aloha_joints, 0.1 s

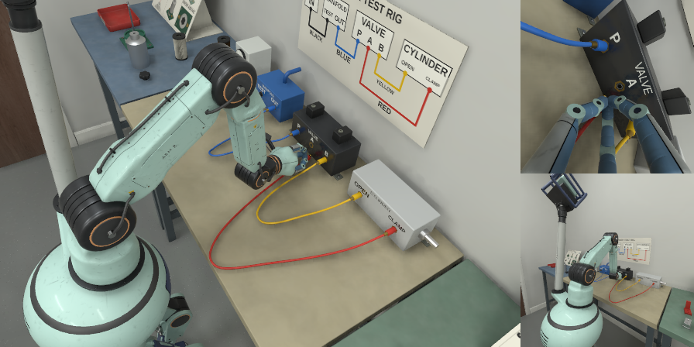R joints -12 44 122 -10 -60 60, 575 176 36, 85 35 -39, 51 -73 46, 0, tips 0 -6 149, 7 4 149, -7 5 149. Torso joints 280. Base. Camera 45 -589 924, 31 61 -73, 90 -43 2
[-0.216, 0.761, 2.126, -0.177, -1.047, 1.043, 0.00, 0.000, -0.006, 0.149, 0.007, 0.004, 0.149, -0.007, 0.005, 0.149, 0.280, 0.000, 0.000, 0.000]

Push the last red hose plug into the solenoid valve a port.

[-0.214, 0.744, 2.121, -0.184, -0.994, 1.055, 0.19, 0.000, -0.022, 0.147, 0.020, 0.011, 0.147, -0.020, 0.012, 0.147, 0.280, 0.000, 0.000, 0.000]
